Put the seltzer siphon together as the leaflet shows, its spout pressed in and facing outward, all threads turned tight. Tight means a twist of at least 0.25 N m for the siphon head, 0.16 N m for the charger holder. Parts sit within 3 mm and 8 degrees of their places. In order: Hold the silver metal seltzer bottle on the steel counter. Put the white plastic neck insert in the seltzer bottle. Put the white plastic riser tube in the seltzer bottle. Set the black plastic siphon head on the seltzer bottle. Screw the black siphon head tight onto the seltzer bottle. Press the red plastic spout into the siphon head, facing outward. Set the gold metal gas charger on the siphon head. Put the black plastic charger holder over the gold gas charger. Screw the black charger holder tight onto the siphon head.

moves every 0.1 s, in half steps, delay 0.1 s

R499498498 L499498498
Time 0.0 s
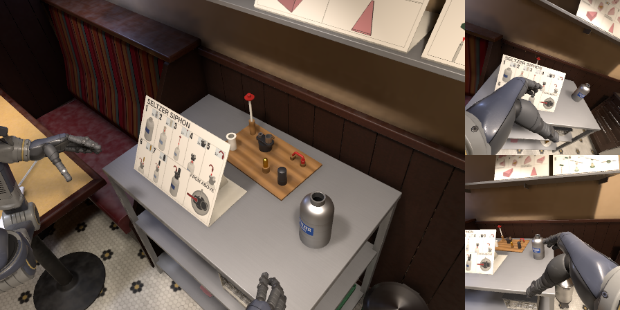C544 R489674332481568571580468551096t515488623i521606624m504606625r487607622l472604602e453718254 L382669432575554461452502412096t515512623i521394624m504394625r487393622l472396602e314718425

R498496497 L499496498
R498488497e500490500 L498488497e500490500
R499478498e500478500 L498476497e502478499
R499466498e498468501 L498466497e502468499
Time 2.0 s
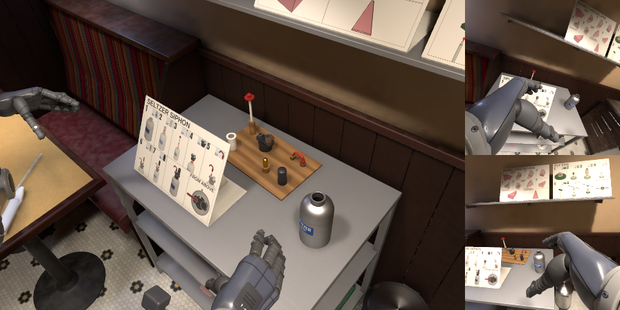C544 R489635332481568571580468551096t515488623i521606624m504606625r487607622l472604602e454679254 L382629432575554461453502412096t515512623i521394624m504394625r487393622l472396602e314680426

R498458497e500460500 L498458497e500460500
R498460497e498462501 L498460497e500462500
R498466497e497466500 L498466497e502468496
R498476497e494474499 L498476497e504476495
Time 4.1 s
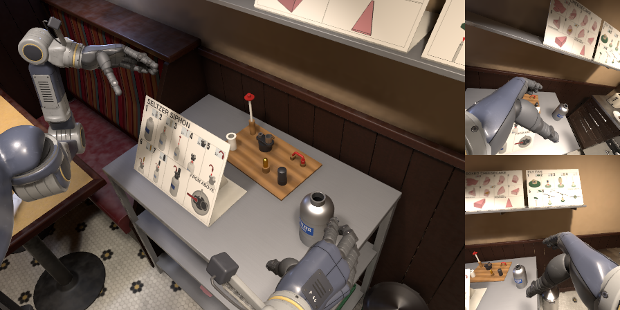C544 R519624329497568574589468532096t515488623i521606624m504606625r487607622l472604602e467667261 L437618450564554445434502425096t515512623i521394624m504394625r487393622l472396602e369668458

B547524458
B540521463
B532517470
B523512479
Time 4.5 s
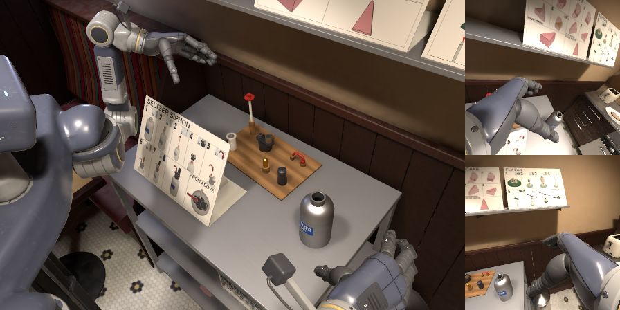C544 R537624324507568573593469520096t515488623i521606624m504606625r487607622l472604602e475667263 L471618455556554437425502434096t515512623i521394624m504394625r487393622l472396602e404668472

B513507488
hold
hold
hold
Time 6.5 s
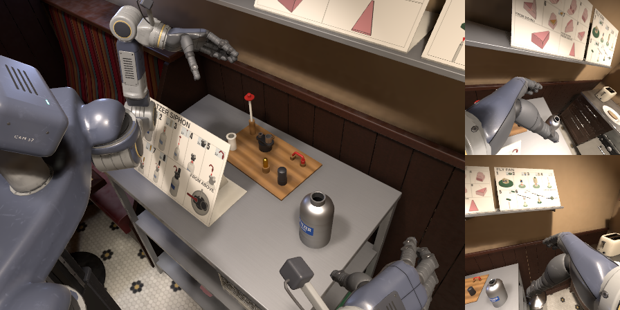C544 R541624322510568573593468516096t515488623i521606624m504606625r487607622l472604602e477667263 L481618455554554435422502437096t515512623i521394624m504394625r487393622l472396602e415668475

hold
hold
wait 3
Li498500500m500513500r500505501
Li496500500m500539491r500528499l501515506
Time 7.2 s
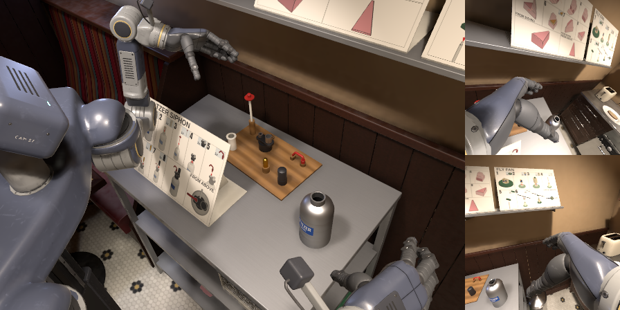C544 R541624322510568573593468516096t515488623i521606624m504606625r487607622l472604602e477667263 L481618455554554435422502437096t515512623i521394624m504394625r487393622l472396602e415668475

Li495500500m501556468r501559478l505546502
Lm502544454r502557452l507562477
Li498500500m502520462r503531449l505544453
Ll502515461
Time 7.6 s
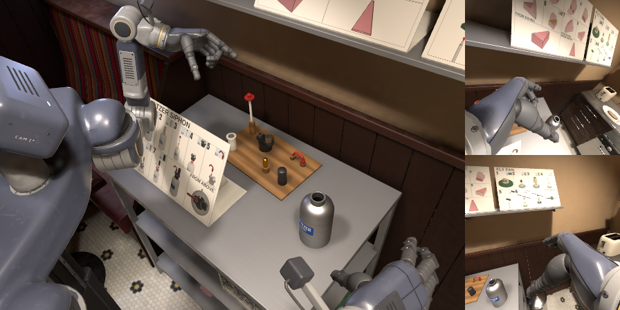C544 R541624322510568573593468516096t515488623i521606624m504606625r487607622l472604602e477667263 L481618455554554435422502437072t515512623i516396624m505455586r490459586l478456592e415668475

Lm500501494r500500490l500500480
hold
Ri500501500 Lm500500499r500500499l501500497
Rt500495498i500507497m500503498r500501499
Rt499487494i500513493m500511494r500507496l500503498
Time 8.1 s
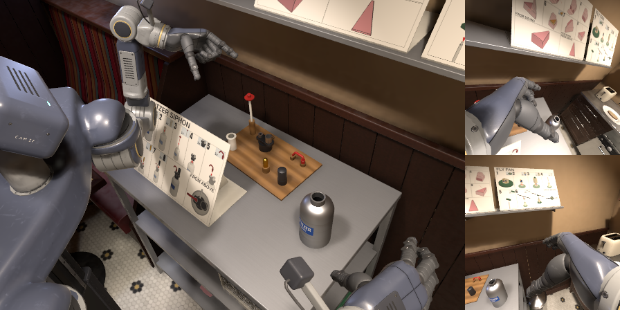C544 R541624322510568573593468516096t515488623i521606624m504606625r487607622l472604602e477667263 L481618455554554435422502437072t515512623i515394624m506457575r490460567l478461560e415668475

Rt498481488i500520487m500517489r500512493l499509493
Rt501482487i500519486m500516488r500519487l498517486
Rt500489490m500511491r500513490l498517484
Rt501495494i500506494m500508494r500508493
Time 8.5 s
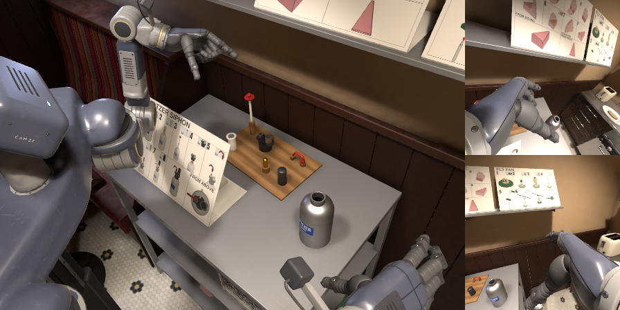C544 R541624322510568573593468516096t514469612i521624613m504623615r487620614l471612597e477667263 L481618455554554435422502437072t515512623i515394624m506456574r490460566l479461560e415668475

Ri500502497r500506495
Rm500502498l499504496
R496504502 L497492498t500495501i500504501
R496514509502502501500 L498472499
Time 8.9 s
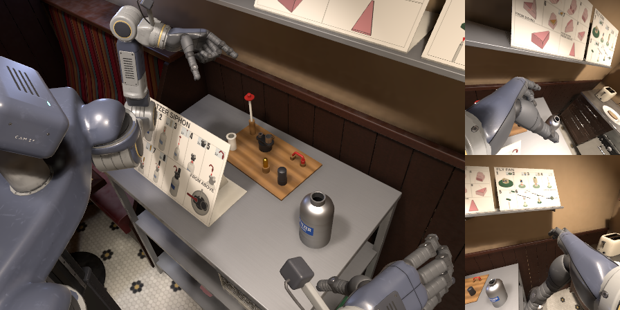C544 R541624322510568573593468516096t515464606i521630607m504630609r487630605l470623586e477667263 L481618455554554435422502437072t515512623i515394624m506456574r490460566l479461560e415668475

R496526519505502503500 L499448502500496500500t500494501i500506501
R496536527505502503500 L501426506501490503500t500495501i500506501
R494544533507504505500 L505422513501480506500t500484502i500517502m500500498r500500498l500500498
R494550537509504504500 L511446527502462511500t500498501i500503501m500501500r501500500l501500500
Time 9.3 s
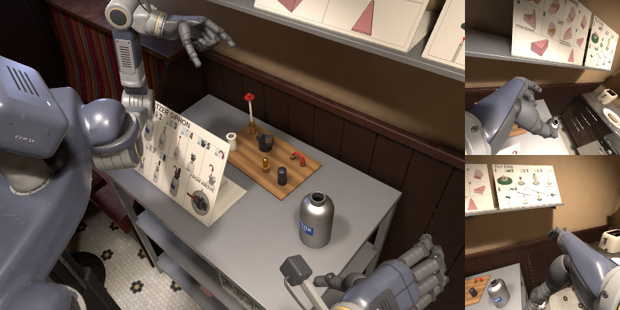C544 R541629326510566575594470514096t515464606i521630607m504630608r487631604l469625583e476672266 L481608456555554437424501435061t515505624i515402625m506456574r490460566l479461560e416656479

R495554538509504504500 L515482537504448515500t500489501i500510501m500500499r500500498l500500499e470434508
R494556540508506506500 L518518541504444515500t500505499i500493499m500500501r500500501l500500501e466458501
R493558541508506506500 L519546540504442515500t500505498
R494558544508504506500 L520564541503442517500
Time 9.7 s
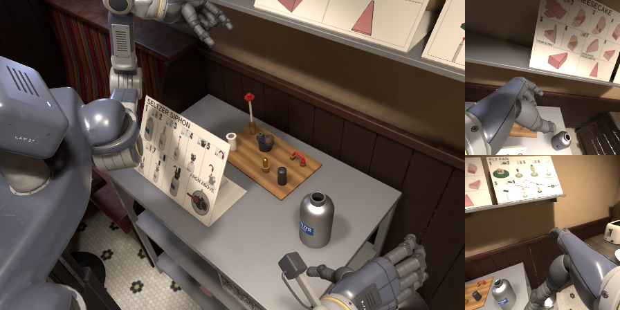C544 R540641335510561578596473509096t515464606i521630607m504630608r487631604l469625583e471683272 L486603465567562460451497413047t515496626i515411627m506457573r490460565l478461559e411641482

R495558545508504506500 L520574541503442517500i500498499
R495560543508506506500 L519580542503442517500
R493560541510506507500e478524521 L516584540503444517500e509484501
R495558543510506507500e462534527 L513584538501444516500e509474501
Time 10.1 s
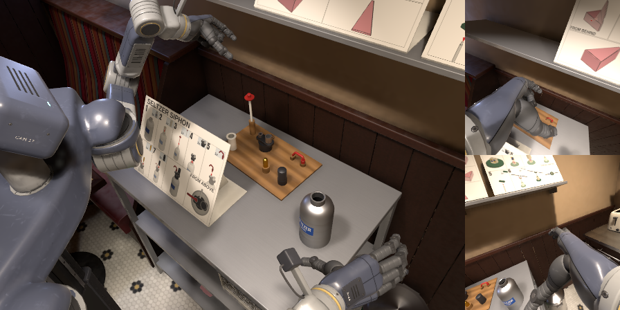C544 R539654345511556582597477503096t515464606i521630607m504630608r487631604l469625583e464693279 L491620476569572492494495400057t515503624i515404625m506457574r490460566l478461560e409639482

R494558540509506504500e458534536 L510586538499446516500e504452501
R493560541509504504500 L505588538497448515500e504438498
R493560541508504506500 L499590536495448514500e514436497
R495558543508506506500 L498590535495450511500e524440497
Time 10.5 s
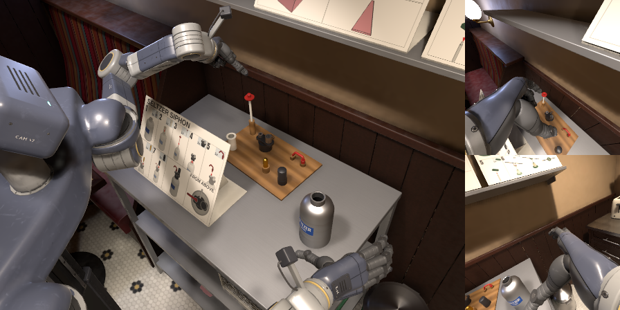C544 R539667355511551585598481498096t515464606i521630607m504630608r487631604l469625583e455700285 L493640486558580518535496407058t515503624i515404625m506457574r490460566l478461560e410630482

R495558543508506506500 L493592534493452510500e532446496
R495558543510506507500 L489592534492454509500e534470499
R495558543510506507500 L484590533490456508500e538506505
R493560541509506504500 L481592531488458506500e536534508
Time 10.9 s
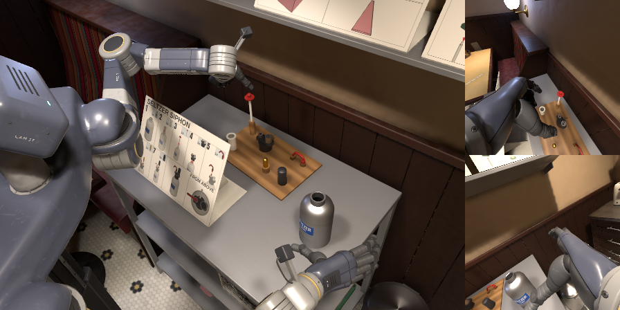C544 R538680365513546588599486493096t515464606i521630607m504630608r487631604l469625583e447705291 L492661495542585533567496426058t515503624i515404625m506457574r490460566l478461560e416620481

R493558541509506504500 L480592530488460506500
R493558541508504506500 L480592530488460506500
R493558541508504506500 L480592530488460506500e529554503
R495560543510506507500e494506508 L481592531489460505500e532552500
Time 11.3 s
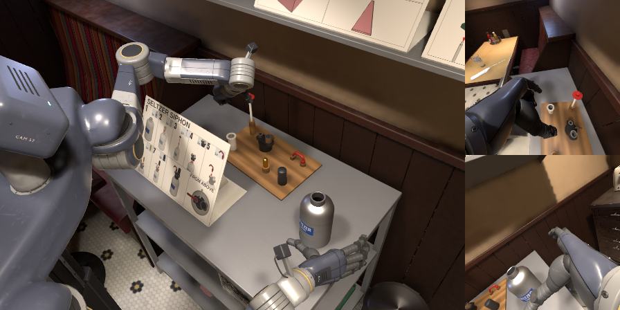C544 R537693375514540590599491488096t515464606i521630607m504630608r487631604l469625583e441707295 L487682502526590536587494451058t515503624i515404625m506457574r490460566l478461560e423630483

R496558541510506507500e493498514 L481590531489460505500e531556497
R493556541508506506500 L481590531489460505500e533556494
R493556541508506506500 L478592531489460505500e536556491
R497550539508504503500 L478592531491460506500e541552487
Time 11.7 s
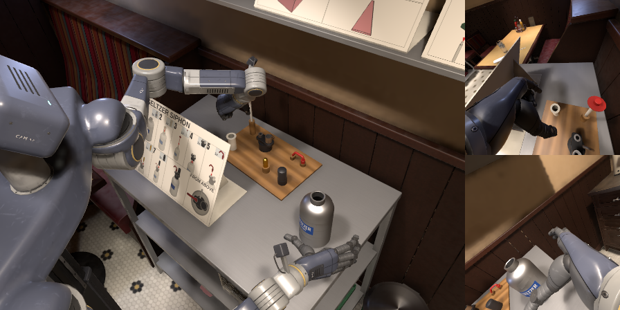C544 R536706385516535592599497484096t515464606i521630607m504630608r487631604l469625583e439708298 L483703510511593534598495481058t515503624i515404625m506457574r490460566l478461560e430642482

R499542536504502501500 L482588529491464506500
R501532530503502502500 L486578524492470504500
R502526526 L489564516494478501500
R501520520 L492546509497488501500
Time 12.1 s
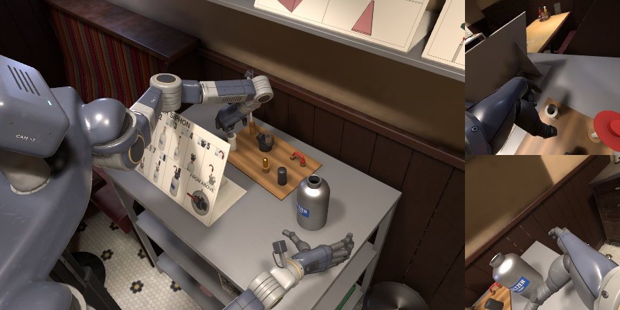C544 R537716394517531593598500482096t515464606i521630607m504630608r487631604l469625583e441708302 L479723516498596528600500509058t515503624i515404625m506457574r490460566l478461560e439653478

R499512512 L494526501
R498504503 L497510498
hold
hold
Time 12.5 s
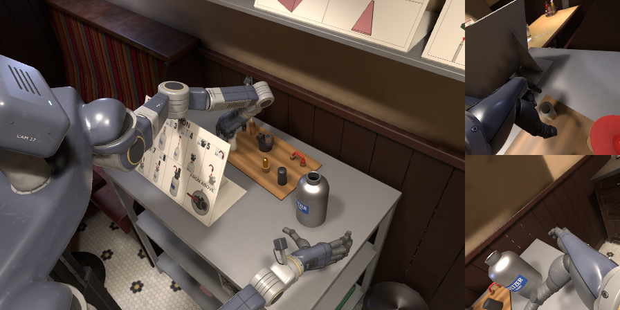C544 R537719398517531593598500482096t515464606i521630607m504630608r487631604l469625583e442707304 L478731518496596526599500514058t515503624i515404625m506457574r490460566l478461560e442657476

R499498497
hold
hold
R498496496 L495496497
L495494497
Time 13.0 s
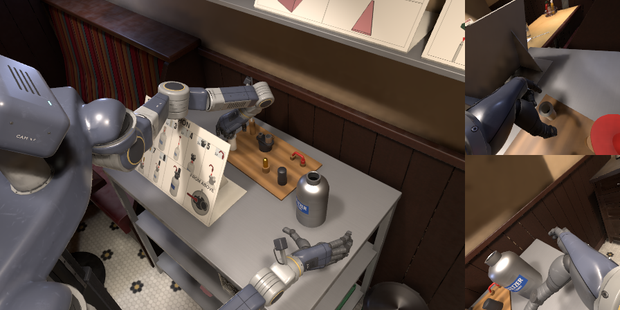C544 R537719398517531593598500482096t515464606i521630607m504630608r487631604l469625583e442707304 L478731518496596527599500514058t515503624i515404625m506457574r490460566l478461560e442657476

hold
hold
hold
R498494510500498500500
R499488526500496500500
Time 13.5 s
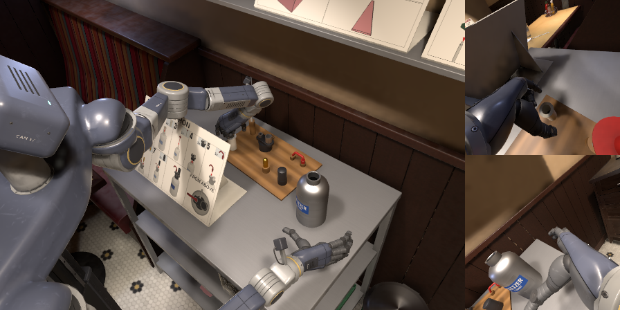C544 R537719397518531593598500482096t515464606i521630607m504630608r487631604l469625583e442707304 L478730518496596527599500514058t515503624i515404625m506457574r490460566l478461560e442657476

R501484544500494500500
R502486557500492500500
R503496556500492500500
R501506547500494500500
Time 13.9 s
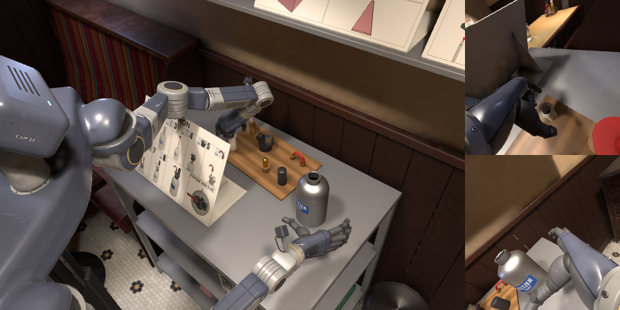C544 R538716407513531594599500486096t515464606i521630607m504630608r487631604l469625583e448705309 L478730518496596527599500514058t515503624i515404625m506457574r490460566l478461560e442657476

R499510533 L498498496
R499510519
R498504506
R498500499
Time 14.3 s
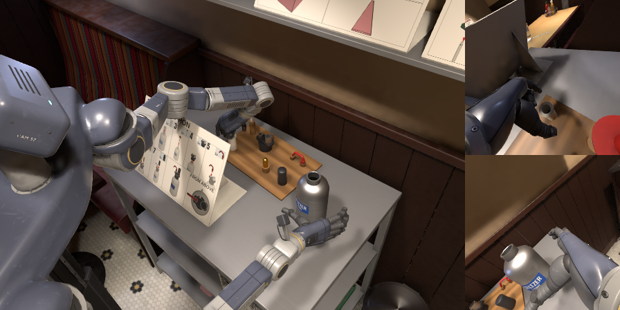C544 R538719415510531594599500489096t515464606i521630607m504630608r487631604l469625583e451703314 L478730518496596527599500514058t515503624i515404625m506457574r490460566l478461560e442657476

hold
hold
R500504514t500503504i500496504m500496504r500496504l501497504 L498508496t500494500i500505500
R502510533t500511509i500488510m500488510r500488510l502491510 L496518495t500486500i500513500
